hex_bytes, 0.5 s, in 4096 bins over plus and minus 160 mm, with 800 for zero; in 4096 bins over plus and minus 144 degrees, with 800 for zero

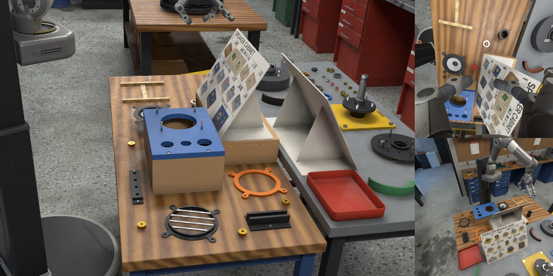R -12 509 1897, 2 100 1, 95 -2 32, 42, tips 0 -36 164, 30 123 158, 0 30 159, -30 124 158. Base. Camera 1694, 2 47 88, 100 -5 0

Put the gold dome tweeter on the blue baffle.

A7A8DACDA8017FE887AC480078D7958008297DC8008EB8558008257DB800800800
